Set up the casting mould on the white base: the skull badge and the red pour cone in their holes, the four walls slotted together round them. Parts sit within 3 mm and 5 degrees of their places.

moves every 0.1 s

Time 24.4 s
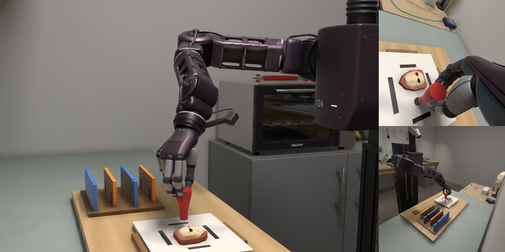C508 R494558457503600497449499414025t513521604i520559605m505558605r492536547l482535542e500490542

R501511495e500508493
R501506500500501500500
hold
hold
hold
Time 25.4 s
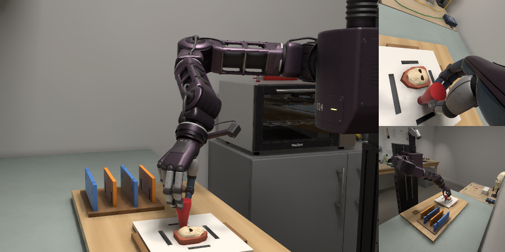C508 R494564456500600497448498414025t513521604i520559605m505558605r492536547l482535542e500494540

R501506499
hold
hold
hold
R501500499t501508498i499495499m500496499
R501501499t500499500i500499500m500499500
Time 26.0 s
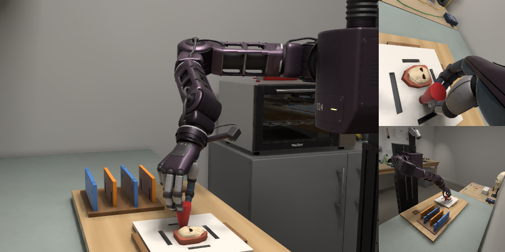C508 R494565456500600497448498414025t513521604i520559605m505558605r492536547l482535542e500495539

Rt500498500i500502500m500502500
Rt500497500i500505500m500505500
Rt500494500i500508500m500508500r500500501l500500501
Rt500493500m500507500r500500503l500498504
Rt500495500i500503500m500504500r500499503l500499503
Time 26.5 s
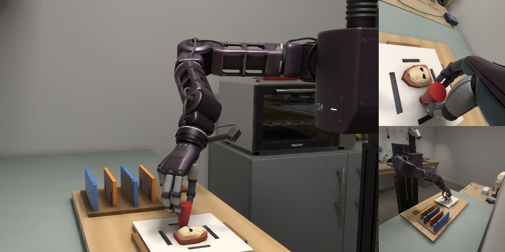C508 R494565456500600497448498414040t512513604i520567605m505566605r492536549l482534545e500496539

R501499500t500498500r500498505l501498505
R501493500r500499503
R499487501t500506500i499494500m500495500r500499505l501499504
R491480508500503500500i499490500
R480477518500508500500i500495500m500495500e501481517
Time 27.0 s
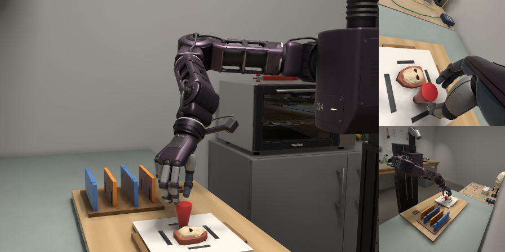C508 R491560458500600497446498416032t512517604i520560605m505562605r492534555l482532550e500492541

R469481527500512500500t500504500i500495500m500495500e502482523
R463488533501514500500t500503500m500495500
R459494536501515500500t500503500
R458494536501515500500m500499500
R459497536501515500500t501508498i500496499m500497499r500500498l500501499
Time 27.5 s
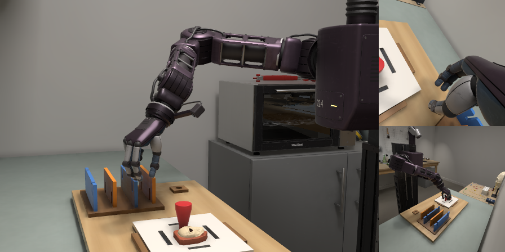C508 R472555475500600498427498431024t513521604i520557605m505557605r492534555l482532550e502487553

R460497535501515500500t500502500i500499500m500498500r500499500l500501500e504497518
R459498536501515500500t501508498i500496499m500495498r500500499l500500499e503497513
R459499535501515500500t499497501i500502501m500501501r500500501l500500501
R459501535501515500500
R459502535501515500500m500503501
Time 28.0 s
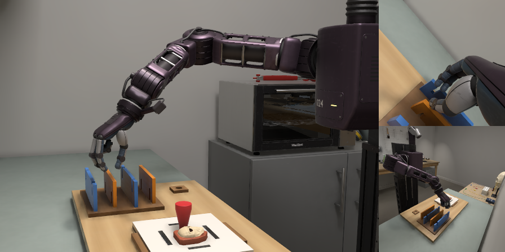C508 R451555494501600499412500452020t513523604i520556606m505556605r492534555l482533550e503487560

R461504534501515501500i500501500
R466508530501513501500
R477511521501509501500
R488510511500505500500e499505497
R496506503
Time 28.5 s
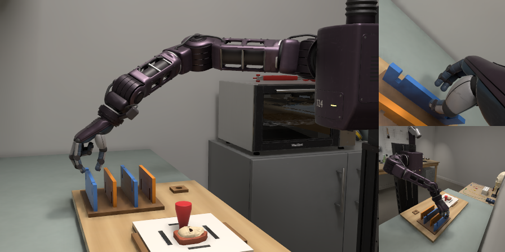C508 R439559505501600499405500467022t512522604i520557605m505557605r492534555l482533550e503491560

R499502500
hold
hold
hold
R502502499
R502505498501500501500
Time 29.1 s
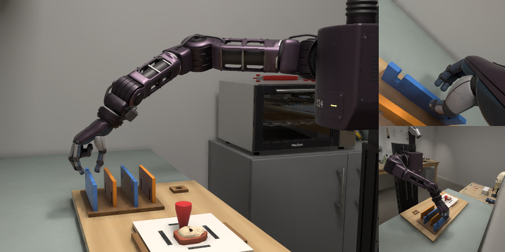C508 R438560505500600499405500467022t512522604i520557605m505557605r492534555l482533550e503492560

R502510498
R503513498
R502513499
R501509499
R501504499
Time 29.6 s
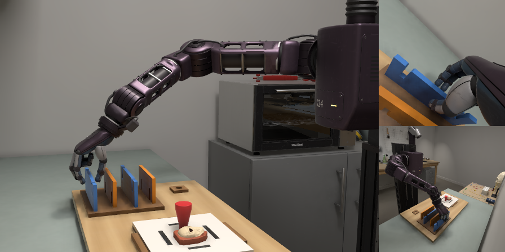C508 R439566505500600500405500467022t512522604i520557605m505557605r492534555l482533550e503495559

hold
hold
Rt500505500i500495500m500495500
hold
Rt500505500i500494500m500495500
Rt500504500i500494500m500495500
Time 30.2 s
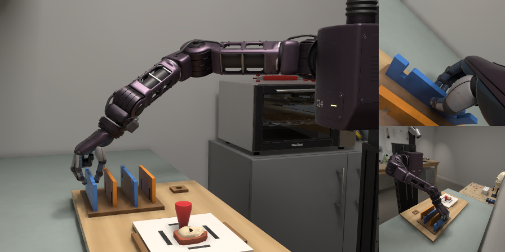C508 R439566505500600500405500467013t512526604i520552606m505552605r492534555l482533550e503495559

Rt500504500i500494500m500495500
Rt500504500i500494500m500495500
Rt500504500i500494500m500495500
Rt500499500i500499500m500495500
Rt501505498i499497498m500498499l500500499
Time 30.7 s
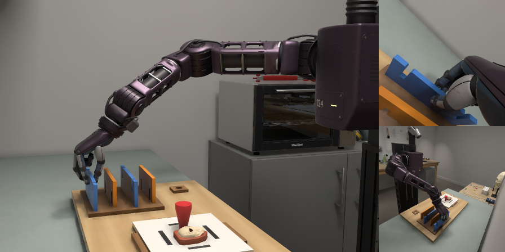C508 R439566505500600500405500467005t512528605i520546607m505546606r492534555l482533550e503495559

Rt501509497i499497498r500500498l500500498
hold
R501496499i499496499m500497499r500500497l501500498
R501492499m499496498l501500498
R501485499i499494498r500500498
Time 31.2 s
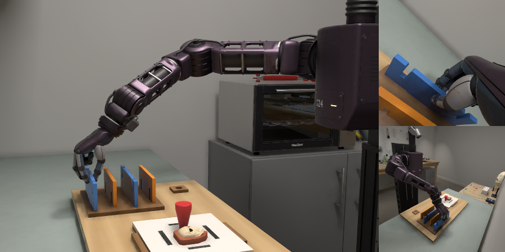C508 R439565505500600500405500467004t513530604i520546606m506547606r492534553l482533548e503495559

R502480499
R502476499i499495498r500501498l500500498
R501476499
R501481499e501486500
R501488500e501492501
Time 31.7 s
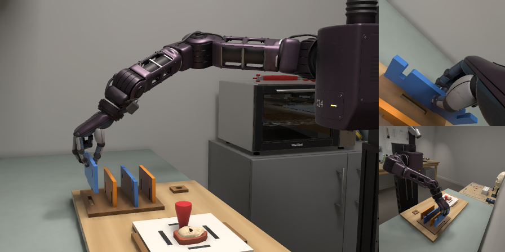C508 R439555505499600500405499467004t512529604i520546606m505546605r492534550l482533546e503489560

R501493499e501496501
hold
hold
hold
R503496497
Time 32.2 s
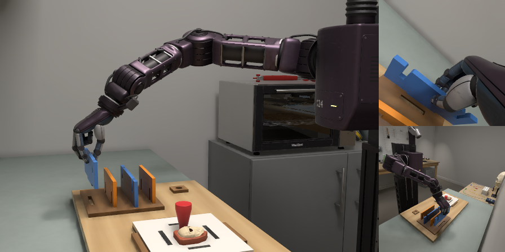C508 R439553505500600500405500467004t512529604i520546606m505546605r492535550l482533545e503488561

R506492494
R511487487
R517483480500501500500
R524481470
R529481464e499483484
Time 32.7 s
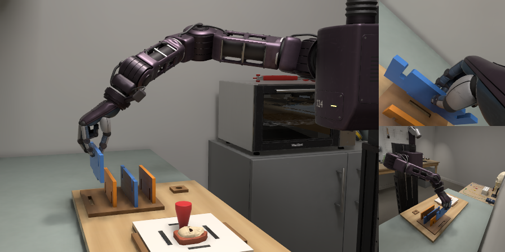C508 R445547497500600500405500468004t512529604i520546606m505546605r492535550l482533545e503484559

R532485459
R535491457
R536498456
R536502456e497498467
R536507456501501500500e498500462
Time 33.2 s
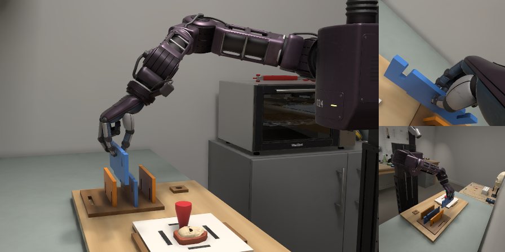C508 R461544476500600500405500468004t512529604i520546606m505546605r492535550l482533545e502480546

R535511457e499503461
R535514457e501505460
R534515458
R534517458
R532519461
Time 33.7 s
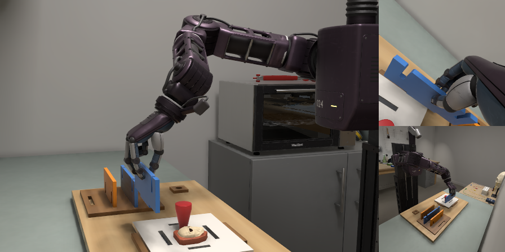C508 R477551455500600501405500469004t512529604i520546606m505546605r492535550l482533545e503483526

R526521469
R519521478499500501500
R510517489
R505513495e502507492
R501507499500500500500
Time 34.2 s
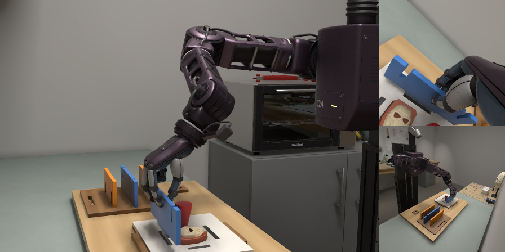C508 R485560445499600500405499469004t512529604i520546606m505546605r492535550l482533545e504490515

hold
hold
hold
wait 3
R501499501
hold
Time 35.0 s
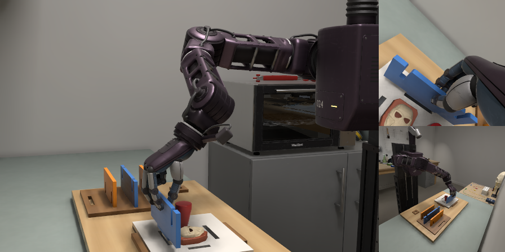C508 R485561445499600500405499469004t512529604i520546606m505546605r492535550l482533545e504490515

hold
hold
R502501499
R502504499
R502506500t500507498r500501499l500501500
R502507500e499511500
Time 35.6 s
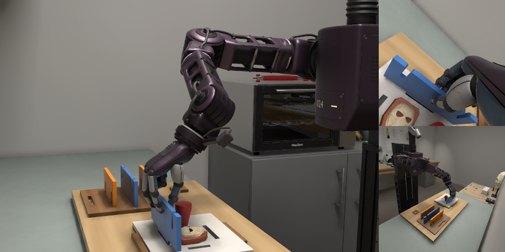C508 R485563445499600500405499469004t512529604i520546606m505546605r492535550l482534545e504491515

R502506500e498513504
R501505500e498513503
Re499507502
R501501500
R501500500
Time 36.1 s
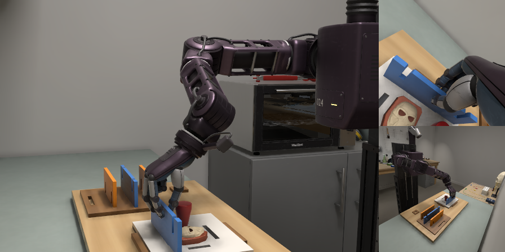C508 R485565445499600500405499469004t512529604i520546606m505546605r492535550l482534545e504495516

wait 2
R501500500t500504499i500498499m500498499
R501501500t500499500i500500501m500499500
Rt500498500i500502500m500502500
Rt500496500i500504500m500505500
Rt500496500i500505499m500505500
Rt500497500i500506500m500505500r500500501
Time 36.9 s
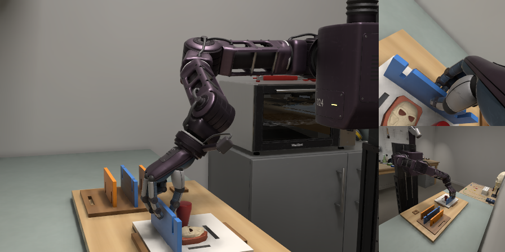C508 R485565445499600500405499469012t512525605i520549606m505550605r492535550l482534545e504496516

Rt501500500r500499502l500500501
R501496499r500499504l500500502
R501490499l500500503
R499482505t500497500i500504500m500504500r500499503l500500501
R495474515r500500502l500500501
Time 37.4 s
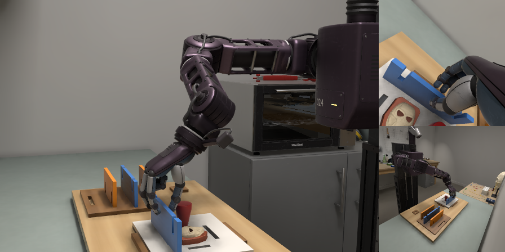C508 R485562446499600500405499469016t513525605i520554606m505554605r492534554l482534548e504494517

R490474528l500500501e493479531
R485482541r500500501l500499502e493480541
R482490549
R481495551
R481497551
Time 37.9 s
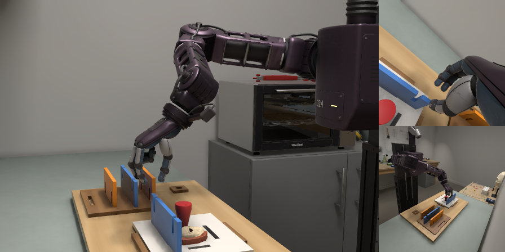C508 R479554463499600500405499469022t512522605i520557606m505557605r492534555l482533549e501486537

R481499551500499499500e502497549
R481499551e506494550
R481500551e508498546
R481502551e511499547
R480503551e512501542
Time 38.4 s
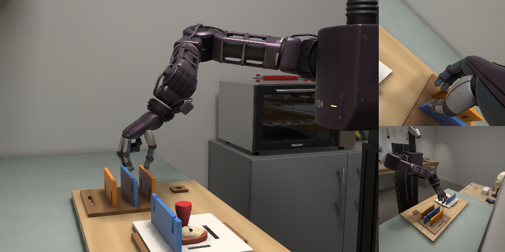C508 R469554489500600500405500468022t512522605i520557606m505557605r492534555l482533550e504485561

R481505549e513503538
R482507546500500500500e513506534
R487511537e511506526
R492512522e506506514
R497510510
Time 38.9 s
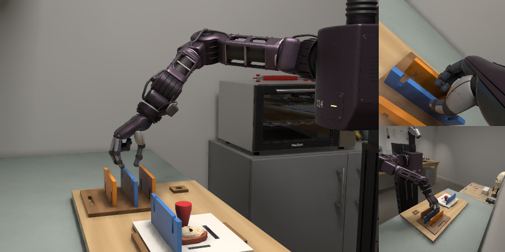C508 R460558512500600499405500468022t512522605i520557606m505557605r492534555l482533550e510487576

hold
hold
hold
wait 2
R501499498
hold
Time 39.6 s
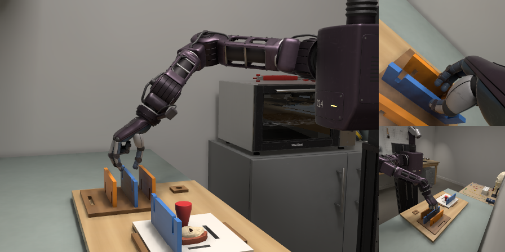C508 R460559512500600500405500468022t512522605i520557606m505557605r492534555l482533550e510488576

hold
hold
R501503499
R501506498500499500500
R501511498
R501513499
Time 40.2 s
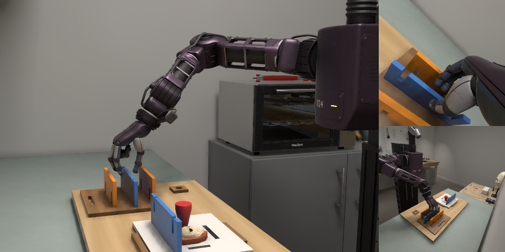C508 R460563512500600500405500467022t512522605i520557606m505557605r492534555l482533550e509490575

R501513499
R501509499
R501504499
hold
R501500500
Rt500506500i500493500m500495500
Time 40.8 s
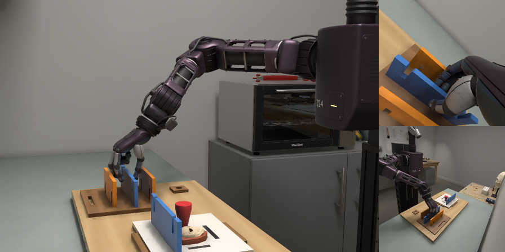C508 R460566512500600500405500468022t512522605i520557606m505557605r492534555l482533550e509492575

hold
Ri500493500m500495500
Rt500505500i500493499m500495500
Rt500505500i500493499m500495500
Rt500505500i500493500m500495500
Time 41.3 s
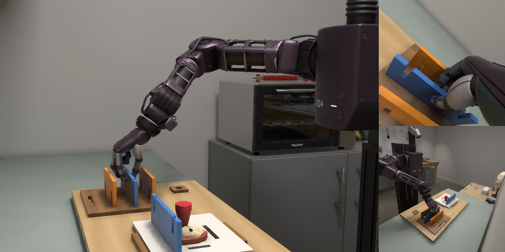C508 R460566512500600500405500468008t512529605i521548606m505550605r492534555l482533550e509492575

Rt500500499i499499500m500495500
Rt500500499m500495500
R501500499t501505498i499495498m500499499
Rt501512497i499494498m500499498r500500499l501500499
R501499499r500500497l501500498
